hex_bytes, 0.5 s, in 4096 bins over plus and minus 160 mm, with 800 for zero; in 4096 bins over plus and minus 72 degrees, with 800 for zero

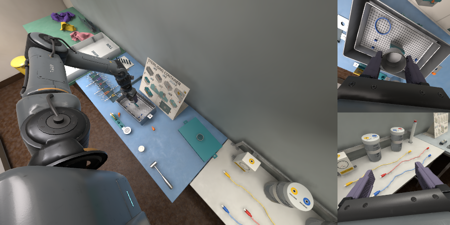R 275 646 -270, 94 35 4, 12 -21 -97, 94. L -268 786 505, 0 100 0, 91 0 -41, 52. Base. Head 57 64. Camera 926, 0 90 45, 100 0 0

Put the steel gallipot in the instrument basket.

800800800800800800000A255D6A587FF7FE9988D2800800800800800
